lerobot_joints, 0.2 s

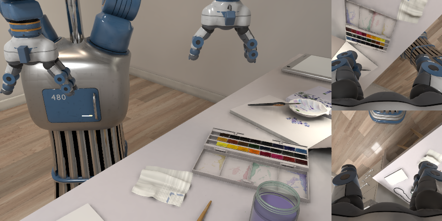R joints -22 40 4 101 -27 51 -44, 446 9 238, 0 0 -100, 0 100 0, 115, tips 0 -72 116, 15 70 117, -15 70 117. L joints 13 18 -17 94 -15 59 62, 417 436 303, 0 1 -100, -9 -100 -1, 110, tips 0 67 116, 15 -65 118, -15 -65 118. Torso joints 192. Camera 1077 258 490, -89 6 -46, 6 100 0
{"right_j1.pos": -22.4, "right_j2.pos": 40.3, "right_j3.pos": 4.4, "right_j4.pos": 101.4, "right_j5.pos": -27.2, "right_j6.pos": 50.8, "right_j7.pos": -44.4, "right_grip.pos": 100, "right_thumb_x.pos": 0.0, "right_thumb_y.pos": -71.6, "right_thumb_z.pos": 115.8, "right_index_x.pos": 15.2, "right_index_y.pos": 70.4, "right_index_z.pos": 117.4, "right_middle_x.pos": -15.2, "right_middle_y.pos": 70.4, "right_middle_z.pos": 117.4, "left_j1.pos": 12.8, "left_j2.pos": 18.2, "left_j3.pos": -17.4, "left_j4.pos": 94.4, "left_j5.pos": -14.5, "left_j6.pos": 58.9, "left_j7.pos": 62.3, "left_grip.pos": 96, "left_thumb_x.pos": 0.0, "left_thumb_y.pos": 67.3, "left_thumb_z.pos": 116.1, "left_index_x.pos": 15.2, "left_index_y.pos": -65.5, "left_index_z.pos": 117.7, "left_middle_x.pos": -15.2, "left_middle_y.pos": -65.5, "left_middle_z.pos": 117.7, "t1.pos": 192.5}

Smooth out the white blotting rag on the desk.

{"right_j1.pos": -21.6, "right_j2.pos": 39.4, "right_j3.pos": 4.2, "right_j4.pos": 102.5, "right_j5.pos": -27.4, "right_j6.pos": 50.4, "right_j7.pos": -45.0, "right_grip.pos": 100, "right_thumb_x.pos": 0.0, "right_thumb_y.pos": -71.6, "right_thumb_z.pos": 115.8, "right_index_x.pos": 15.2, "right_index_y.pos": 70.4, "right_index_z.pos": 117.4, "right_middle_x.pos": -15.2, "right_middle_y.pos": 70.4, "right_middle_z.pos": 117.4, "left_j1.pos": 11.8, "left_j2.pos": 21.7, "left_j3.pos": -15.6, "left_j4.pos": 96.0, "left_j5.pos": -16.2, "left_j6.pos": 55.2, "left_j7.pos": 58.3, "left_grip.pos": 94, "left_thumb_x.pos": 0.0, "left_thumb_y.pos": 66.2, "left_thumb_z.pos": 116.1, "left_index_x.pos": 15.2, "left_index_y.pos": -66.5, "left_index_z.pos": 117.7, "left_middle_x.pos": -15.2, "left_middle_y.pos": -66.5, "left_middle_z.pos": 117.7, "t1.pos": 192.5}
